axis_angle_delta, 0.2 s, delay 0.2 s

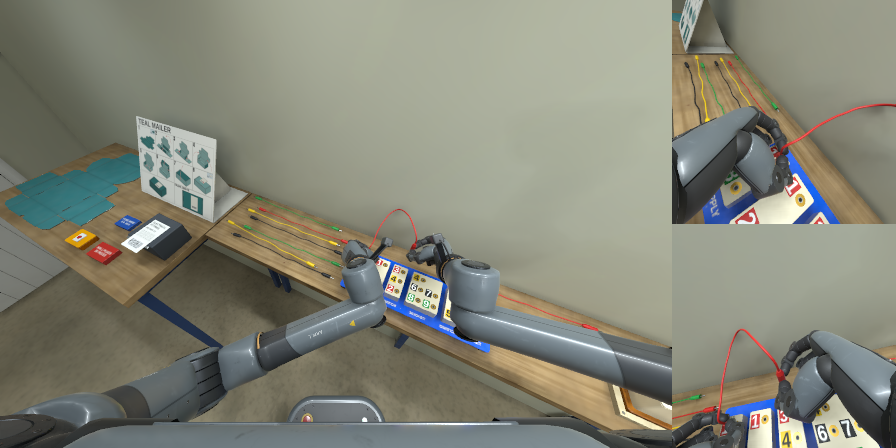R 482 -208 126, 47 54 -69, 64 -75 -15, 0, tips 17 35 108, 25 55 109, 6 45 63, -14 43 56. L 514 -102 68, 41 -59 -69, -70 -69 18, 0, tips 17 -36 106, 24 -51 106, 6 -44 64, -14 -42 56. Base. Head 0 48. Camera 126 0 625, 67 0 -74, 0 -100 0

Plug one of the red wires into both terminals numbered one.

right position: 0.2 0.0 -0.1; rotation: 0.03 1.00 0.01 0.1; thumb: 0.4 1.3 -0.7; index: -0.1 -1.1 -0.7; middle: 0.0 0.0 0.0; ring: 0.0 0.0 0.0
left position: 0.2 -0.2 -1.1; rotation: 0.59 0.76 0.27 0.5; thumb: 0.3 -1.0 -0.4; index: -0.1 0.7 -0.3; middle: 0.0 0.0 0.0; ring: 0.0 0.0 0.0
